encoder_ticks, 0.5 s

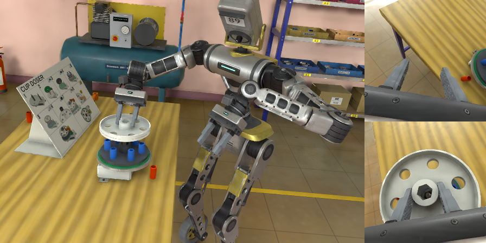R joints 61 31 -51 100 -123 76 15, 558 -72 196, 50 40 -76, 63 -78 0, 45. L joints 68 68 -57 127 -121 78 51, 479 260 241, 67 -6 -74, -8 -100 0, 60. Torso joints 424. Base. Camera 1194 853 761, -63 -64 -44, -74 67 9
2747,2403,1462,3180,648,2910,2220,45,2823,2827,1404,3494,671,2935,2625,60,424,0,0,2048

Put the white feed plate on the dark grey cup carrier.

2698,2411,1445,3177,615,2858,2213,35,2823,2827,1404,3495,671,2935,2626,60,424,0,0,2048
